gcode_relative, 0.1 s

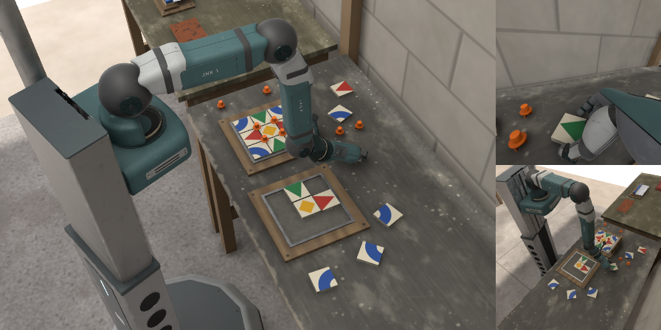R 605 -174 16, 55 31 -78, 48 -88 -1, 42, tips 15 8 124, 15 85 125, 6 43 74. Base. Camera -341 -928 1340, 40 53 -75, 74 -67 -7

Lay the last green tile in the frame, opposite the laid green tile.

G91 G1 X0.4 Y0.2 Z-0.8 A0.0 B0.0 C0.0 S35.8
M100 (thumb) 0.0 2.2 0.0
M100 (index) 0.0 -1.9 0.0
